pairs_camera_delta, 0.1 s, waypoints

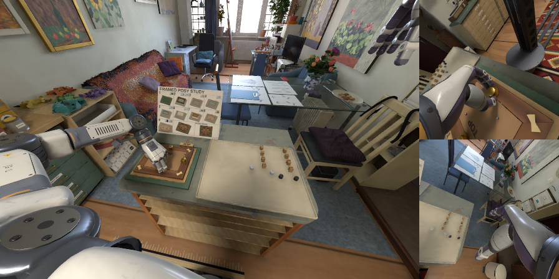R 373 -182 292, 0 75 66, 42 -60 68, 96, tips 15 -12 123, 21 106 124, 4 106 125, -13 107 122, -28 104 102. L -244 133 666, 0 76 65, -78 -41 48, 28, tips 15 -26 124, 24 -68 125, 6 -68 125, -10 -41 60, -22 -40 55. Base. Head 25 41. Camera 599, 0 -75 -66

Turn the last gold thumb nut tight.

R: position x=-1 y=+0 z=+0 | L: position x=-1 y=+0 z=-1 rotation rx=+0.5 ry=-14.2 rz=-11.8 grip=-1 thumb thumb_x=+0 thumb_y=+0 thumb_z=+0 index index_x=+0 index_y=+1 index_z=+0 middle middle_x=+0 middle_y=+1 middle_z=+0 ring ring_x=+0 ring_y=+1 ring_z=+4 little little_x=+1 little_y=+1 little_z=+3 | base forward=+0 left=+0 turn_left=+0.0 | head pan=-0.2 tilt=-0.1
